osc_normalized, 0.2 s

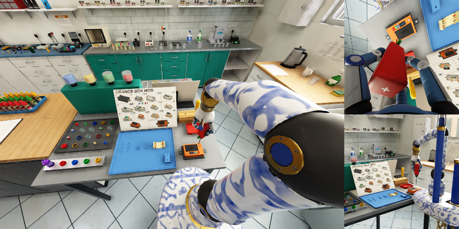R 369 -37 222, 2 1 -100, 84 55 2, 24, tips 0 -47 146, 4 5 145, -5 4 145. Base. Camera 20 144 716, 68 -6 -73, -9 -100 0

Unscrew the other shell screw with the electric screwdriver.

[0.042, -0.069, -0.031, 0.004, 0.006, -0.166, 0.46, 0.000, 0.000, 0.000, 0.000, 0.000, 0.000, 0.000, 0.000, 0.000, 0.000, 0.000, 0.000]
